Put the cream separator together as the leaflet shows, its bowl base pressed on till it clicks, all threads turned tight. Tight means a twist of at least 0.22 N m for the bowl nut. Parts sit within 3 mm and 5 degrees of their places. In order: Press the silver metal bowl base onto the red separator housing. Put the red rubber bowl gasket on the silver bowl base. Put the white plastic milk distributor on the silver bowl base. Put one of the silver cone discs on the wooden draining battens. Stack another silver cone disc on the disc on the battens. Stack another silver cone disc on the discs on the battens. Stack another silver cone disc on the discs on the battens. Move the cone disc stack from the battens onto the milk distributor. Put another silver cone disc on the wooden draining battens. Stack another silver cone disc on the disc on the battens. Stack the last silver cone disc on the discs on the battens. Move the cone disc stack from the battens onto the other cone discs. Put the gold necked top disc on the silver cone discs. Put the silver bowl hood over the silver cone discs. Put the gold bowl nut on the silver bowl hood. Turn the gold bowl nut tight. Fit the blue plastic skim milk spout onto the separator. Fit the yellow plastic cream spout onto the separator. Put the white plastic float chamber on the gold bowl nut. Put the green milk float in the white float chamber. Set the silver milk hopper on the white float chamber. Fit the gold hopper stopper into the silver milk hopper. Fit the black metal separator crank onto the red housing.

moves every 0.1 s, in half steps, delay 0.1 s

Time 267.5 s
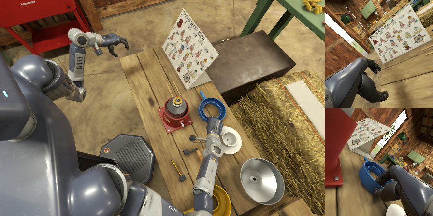C567 R570708316515589544528454584000t515540624i524555625m506554625r490541558l479540553e528641208 L441663410521597516423526442060t515491624i523416626m507416625r490460566l479461559e379679350

Re488518495
Rr499501499l500501499
R500496497e490518497
R498484499
R496466499
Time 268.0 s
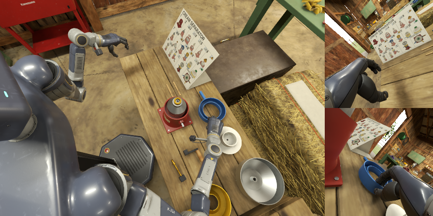C567 R570708316515589544528454584000t515540624i524555625m506554626r490542556l478542551e525646207 L441663410521597516423526442060t515491624i523416626m507416625r490460566l479461559e379679350

R491452498501498498500
R485440496501496498500
R477424493503494500500
R470412493503492500500
R464406493503490500500
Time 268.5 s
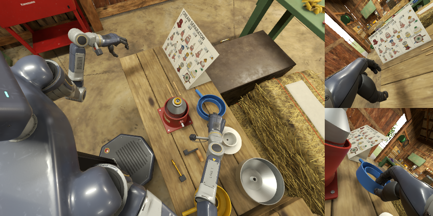C567 R566691315514588545525453585000t515540624i524555625m506555626r490542556l478542551e528633203 L441663410521597516423526442060t515491624i523416626m507416625r490460566l479461559e379679350

R464404493503488500500
R462404492503488500500
R462404492504488501500
R460406492504486501500m499491495r500501500
R455408491503486500500
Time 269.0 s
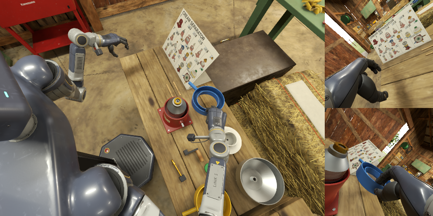C567 R556665314509587548515451586000t515540624i524555625m506555626r490542556l478542551e528611197 L441663410521597516423526442060t515491624i523416626m507416625r490460566l479461559e379680350

R447414489503486500500
R435426487504484501500e472466471
R421450485506476502500e476500469
R412474483507470501500e481524470
R415494483507470501500e485536474
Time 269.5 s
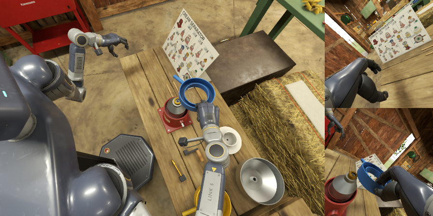C567 R538647310500586552499448586000t514540624i524555625m506555626r490543556l478542551e521598190 L441663410521597516423526442060t515491624i523416626m507416625r490460566l479461559e379679350

R425506483506474502500e490542481
R448524490504482501500e496540486
R471540494e501534496
R488548498e504538501
R496550499e504542501
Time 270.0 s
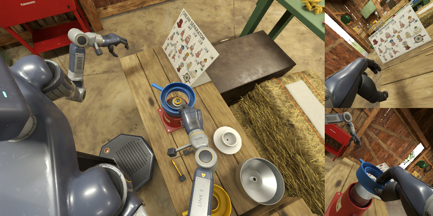C567 R523653308491584554486446583000t514540624i524554625m506555626r490543556l478542551e518607185 L441663410521597516423526442060t515491624i523416626m507416625r490460566l479461559e379679350

R498544499
R498532499
R498516499
hold
hold
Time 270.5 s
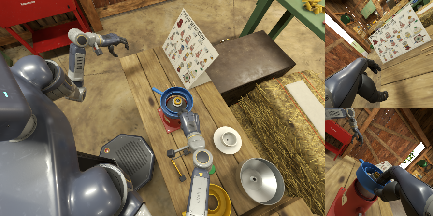C567 R523662308491584554486446583000t514540624i524554625m506555626r490543556l478542551e519615186 L441663410521597516423526442060t515491624i523416626m507416625r490460566l479461559e379679350

hold
R498498499502502501500
R497500500500506503500
R496500499500510503500
R496500499500512503500t504514495
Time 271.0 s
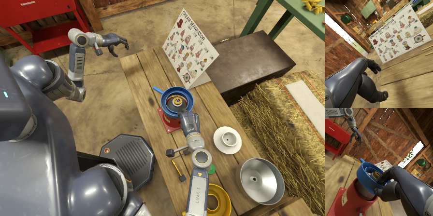C567 R523662308492584554489446583000t514540624i524554625m506555626r490543556l478542551e519615186 L441663410521597516423526442060t515491624i523416626m507416625r490460566l479461559e379679350

R497500500500510503500
R496502502502508501500
R497512500502504501500
R498520499
R498526499
